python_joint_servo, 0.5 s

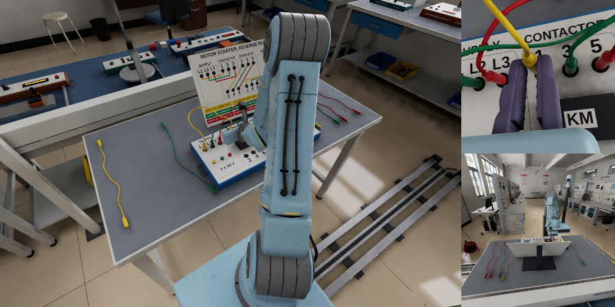R joints 36 37 5 133 -19 -56 -162, 534 -195 896, 85 -1 -53, -1 -100 0, 10. Torso joints 496. Base. Head -32 49. Camera 6 144 1481, 56 -34 -76, -52 -85 0
arm.servo_j([0.635, 0.644, 0.095, 2.329, -0.330, -0.978, -2.826])
arm.gripper.move(0.010)
torso.move(0.496)
base.move(0.000, 0.000, 0.000)
head.move(-0.553, 0.859)

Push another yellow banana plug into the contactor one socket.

arm.servo_j([0.564, 0.685, 0.003, 2.334, -0.301, -1.086, -2.780])
arm.gripper.move(0.000)
